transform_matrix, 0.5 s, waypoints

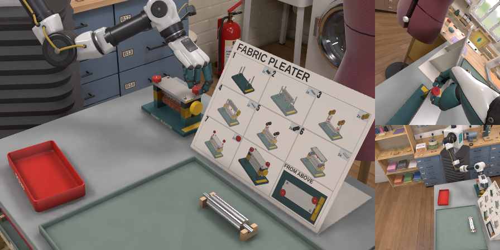R 530 -412 118, 0 0 -100, 74 -68 0, 23, tips 15 29 124, 24 65 126, 6 70 125, -10 40 65, -21 39 59. Base. Camera 429 -1702 786, 5 85 -52, 100 -6 0
matrix: 0.676 0.737 0.002 0.530 0.737 -0.676 0.004 -0.412 0.004 -0.001 -1.000 0.118; gripper: 0.023; thumb: 0.015 0.029 0.124; index: 0.024 0.065 0.126; middle: 0.006 0.070 0.125; ring: -0.010 0.040 0.065; little: -0.021 0.039 0.059
base: 0.000 0.000 0.000

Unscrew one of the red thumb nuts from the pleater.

matrix: 0.679 0.734 0.000 0.529 0.734 -0.679 0.001 -0.414 0.001 0.000 -1.000 0.116; gripper: 0.004; thumb: 0.016 0.043 0.120; index: 0.022 0.054 0.123; middle: 0.006 0.062 0.123; ring: -0.010 0.040 0.063; little: -0.021 0.039 0.057
